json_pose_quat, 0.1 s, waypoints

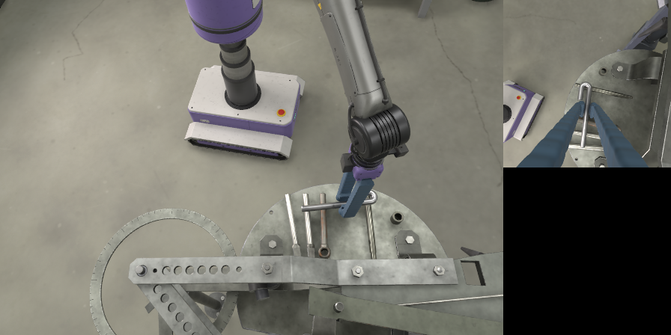R 562 -727 849, -1 0 -100, 31 -95 0, 17. Camera 476 -1116 1894, -18 39 -90, 97 23 -10
{"arm": {"position": [0.562, -0.727, 0.849], "rotation": [0.002, -0.988, -0.157, 0.006], "gripper": 0.017}}

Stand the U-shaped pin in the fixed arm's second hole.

{"arm": {"position": [0.558, -0.709, 0.852], "rotation": [0.002, -0.914, -0.405, 0.005], "gripper": 0.000}}
